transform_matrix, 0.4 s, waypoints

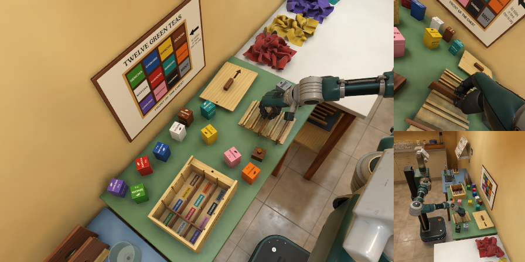R 388 -396 42, 1 0 -100, 100 -1 1, 1, tips 15 39 125, 24 54 126, 6 56 125, -10 40 64, -21 39 58. Base. Camera 220 189 887, 36 -39 -85, -82 -57 -9
matrix: 0.009 1.000 0.006 0.388 1.000 -0.009 -0.001 -0.396 -0.001 0.006 -1.000 0.042; gripper: 0.001; thumb: 0.015 0.039 0.125; index: 0.024 0.054 0.126; middle: 0.006 0.056 0.125; ring: -0.010 0.040 0.064; little: -0.021 0.039 0.058
base: 0.000 0.000 0.000

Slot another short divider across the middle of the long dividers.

matrix: 0.009 1.000 0.006 0.388 1.000 -0.009 -0.002 -0.396 -0.002 0.006 -1.000 0.048; gripper: 0.000; thumb: 0.016 0.046 0.123; index: 0.023 0.052 0.125; middle: 0.006 0.053 0.124; ring: -0.010 0.041 0.062; little: -0.021 0.039 0.055
